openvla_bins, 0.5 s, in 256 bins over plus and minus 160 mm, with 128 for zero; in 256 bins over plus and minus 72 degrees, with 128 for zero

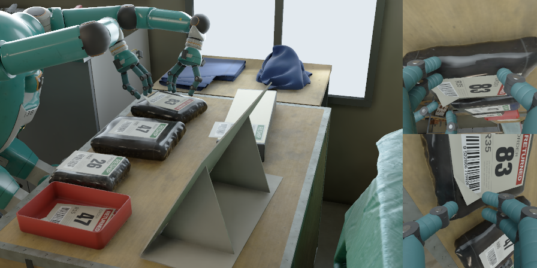R -197 -138 1684, 45 88 15, 72 -26 -65, 29, tips 0 -24 145, 12 23 147, -12 23 147. L -67 -152 1750, -26 96 1, 77 21 -61, 69, tips 0 43 145, 12 -43 146, -12 -43 146. Base. Camera 713, -3 -89 -45

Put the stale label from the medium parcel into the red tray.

145 134 124 128 128 128 61 128 128 128 128 128 128 128 128 128 128 130 129 128 128 128 143 128 129 128 128 128 128 128 128 128 128 128 128
